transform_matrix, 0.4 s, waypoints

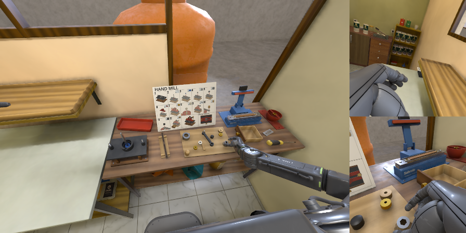R 464 -391 50, 55 38 -74, 57 -82 0, 22, tips 13 15 105, 13 63 106, 5 36 62, -8 34 56, -18 33 50. L 399 419 482, 79 25 -56, 30 -95 0, 81, tips 13 10 103, 18 -89 104, 3 -89 105, -11 -90 102, -24 -88 86. Base. Head -9 46. Camera 132 -13 668, 69 -10 -72, -15 -99 0
right matrix: 0.608 0.575 0.548 0.464 0.428 -0.818 0.383 -0.391 0.668 0.001 -0.744 0.050; gripper: 0.022; thumb: 0.013 0.015 0.105; index: 0.013 0.063 0.106; middle: 0.005 0.036 0.062; ring: -0.008 0.034 0.056; little: -0.018 0.033 0.050
left matrix: 0.533 0.301 0.791 0.399 0.168 -0.954 0.250 0.419 0.829 0.000 -0.559 0.482; gripper: 0.081; thumb: 0.013 0.010 0.103; index: 0.018 -0.089 0.104; middle: 0.003 -0.089 0.105; ring: -0.011 -0.090 0.102; little: -0.024 -0.088 0.086
base: 0.000 0.000 0.000
head: -0.150 0.799

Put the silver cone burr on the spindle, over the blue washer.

right matrix: 0.609 0.574 0.548 0.468 0.429 -0.819 0.381 -0.393 0.668 0.003 -0.744 0.034; index: 0.013 0.063 0.105; middle: 0.005 0.036 0.063; ring: -0.008 0.034 0.055
left matrix: 0.532 0.301 0.791 0.398 0.169 -0.954 0.250 0.420 0.830 0.001 -0.558 0.482
base: 0.000 0.000 0.001
head: -0.136 0.800
